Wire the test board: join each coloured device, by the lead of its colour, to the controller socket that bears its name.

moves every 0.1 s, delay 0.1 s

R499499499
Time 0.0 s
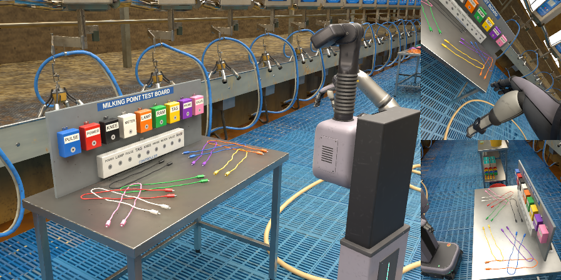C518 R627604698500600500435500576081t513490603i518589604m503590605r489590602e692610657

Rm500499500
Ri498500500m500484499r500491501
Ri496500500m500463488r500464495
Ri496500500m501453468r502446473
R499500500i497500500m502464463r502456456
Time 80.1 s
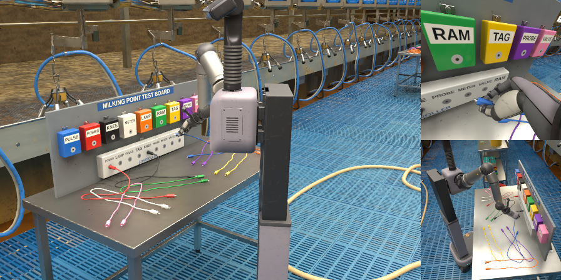C518 R461645740437578494499507600004t513526605i513547606m505538552r491536547e491540692

R465497432495522499500i505474486
R460510436495522500500t504523491i505477489
R456522442495522500500t503521492i504479490
R454531448495521500500t502514496i502486495r500500499
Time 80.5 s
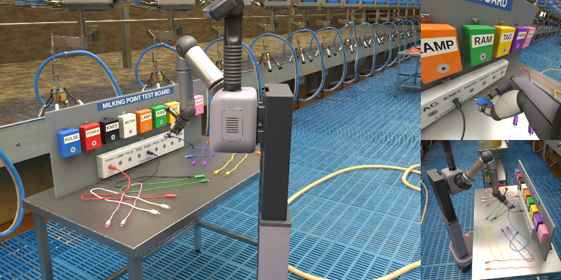C518 R448644717438578507526512596004t514526605i513547606m505538552r491536547e470539667

R452536454496520501500t502513496i502487495
R453538459496520501500
R458532469497517501500e475553425
R463524478497512502500t502514496i503484494e486543447
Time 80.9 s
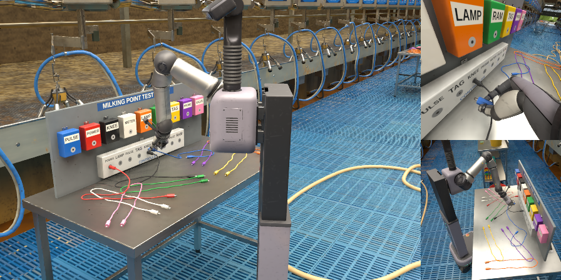C518 R429659701442579520552517584004t514526605i513548606m505538552r491536546e455556639

R467518486497509503500t502513496i503486494e492525486
R471514494498508502500
R475510503498507501500
R480505508499506500500i501486495
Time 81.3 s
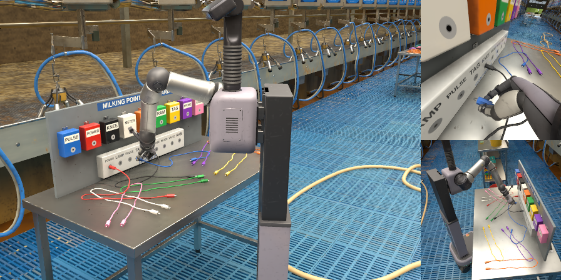C518 R418665698442578523559520578004t514526605i515548606m505538552r491536546e453562640

R489501507
R496499502
hold
hold
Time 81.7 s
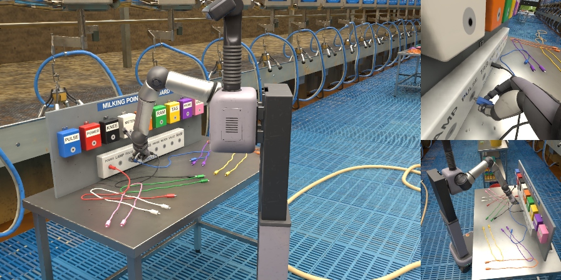C518 R415666700443578525562521576004t514526605i514548606m505538552r491536546e452563645

hold
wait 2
R502499500
hold
hold
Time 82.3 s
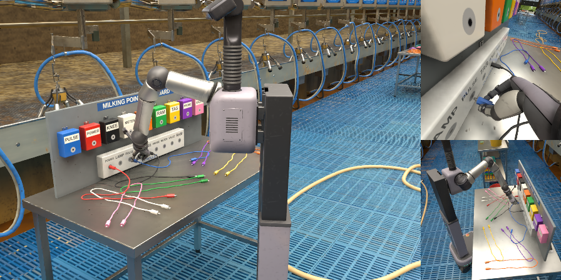C518 R415665700443578525561521576004t514526605i514548606m505538552r491536546e452563645

hold
hold
hold
R500500501501500501500
R500500502501500502500
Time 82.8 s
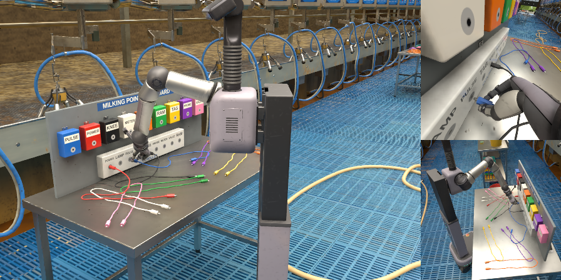C518 R415666700443578525561521576004t514526605i514548606m505538552r491536546e452563645

R498500503501500502500
R497499503t503513496
R496499502
R497499502
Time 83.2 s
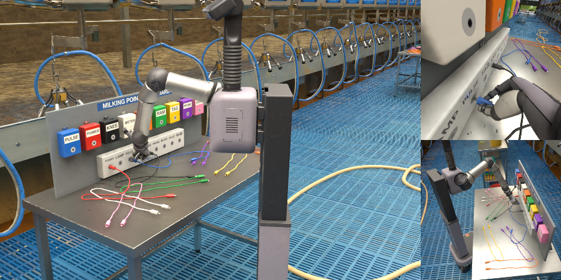C518 R414666702442577525561521576005t514526605i514548606m505538552r491536546e452564645

R497499501
R496499501t504516495i502483493
Rt504518494i502481492
Rt505521492i504478490
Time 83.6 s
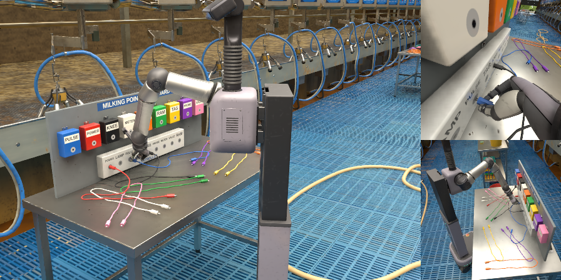C518 R413666702442577525561521576004t514526605i514548606m505538552r491536546e452564646

Rt505523491i504476488
Rt505524490i504473486
Rt505526489i506473486
hold
